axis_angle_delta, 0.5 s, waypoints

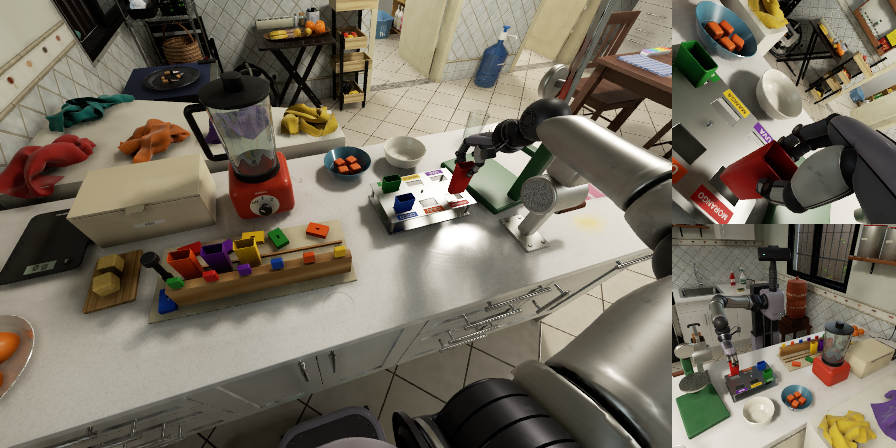R 531 -469 148, 0 0 -100, 100 1 0, 20, tips 13 23 104, 20 56 105, 4 55 105, -8 36 47. Base. Head -16 50. Camera 125 -25 563, 61 -18 -77, -28 -96 0

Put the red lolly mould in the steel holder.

position: 0.0 -0.3 -0.8; rotation: -0.91 -0.39 0.14 0.5; gripper: 0.5; thumb: 0.1 1.7 -0.5; index: -0.1 -0.8 -0.3; middle: 0.0 -1.0 -0.4; ring: 0.0 0.0 0.0
base: 0.0 0.0 0.0
